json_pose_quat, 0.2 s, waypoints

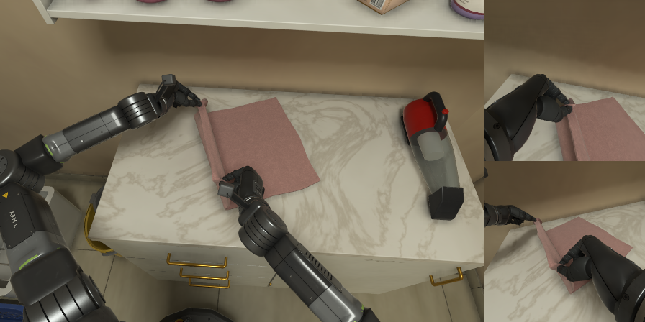R 434 278 982, -23 67 -70, 94 33 1, 0, tips 16 39 125, 16 54 126, 6 45 62, -10 42 56, -22 41 51. L 541 539 987, 67 -28 -69, -39 -92 0, 0, tips 17 -36 125, 17 -51 125, 6 -45 63, -10 -43 56, -22 -42 51. Camera 239 12 1631, 35 37 -86, 75 -66 2
{"right": {"position": [0.434, 0.278, 0.982], "rotation": [0.312, -0.530, -0.755, -0.228], "gripper": 0.000, "thumb": [0.016, 0.039, 0.125], "index": [0.016, 0.054, 0.126], "middle": [0.006, 0.045, 0.062], "ring": [-0.010, 0.042, 0.056], "little": [-0.022, 0.041, 0.051]}, "left": {"position": [0.541, 0.539, 0.987], "rotation": [0.079, 0.901, -0.183, 0.386], "gripper": 0.000, "thumb": [0.017, -0.036, 0.125], "index": [0.017, -0.051, 0.125], "middle": [0.006, -0.045, 0.063], "ring": [-0.010, -0.043, 0.056], "little": [-0.022, -0.042, 0.051]}}

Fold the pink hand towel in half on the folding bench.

{"right": {"position": [0.521, 0.240, 0.984], "rotation": [0.300, -0.586, -0.708, -0.255], "gripper": 0.001, "thumb": [0.021, 0.079, 0.102], "index": [0.026, 0.012, 0.099], "middle": [0.006, 0.045, 0.063], "ring": [-0.010, 0.043, 0.056], "little": [-0.021, 0.041, 0.052]}, "left": {"position": [0.633, 0.506, 0.990], "rotation": [0.080, 0.899, -0.184, 0.390], "thumb": [0.021, -0.077, 0.102], "index": [0.025, -0.013, 0.100], "middle": [0.006, -0.044, 0.063], "ring": [-0.010, -0.042, 0.057], "little": [-0.021, -0.041, 0.052]}}
